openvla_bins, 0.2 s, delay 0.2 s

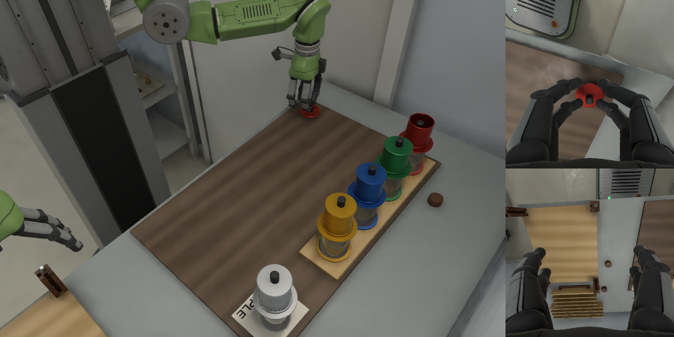R -323 142 558, 5 68 73, 70 -55 46, 126, tips 18 -74 147, 18 74 147, -18 74 147, -18 -74 147. L 136 -178 1059, 5 68 73, 47 -66 59, 21, tips 19 18 146, 18 -19 147, -18 -18 146, -18 18 146. Base. Camera 702, -5 -68 -73

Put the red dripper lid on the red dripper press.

128 128 128 128 128 128 255 128 128 128 128 128 128 128 128 128 128 128 128 128 128 128 128 128 128 12 128 125 128 128 131 128 128 131 128 128 126 128 128 128 128
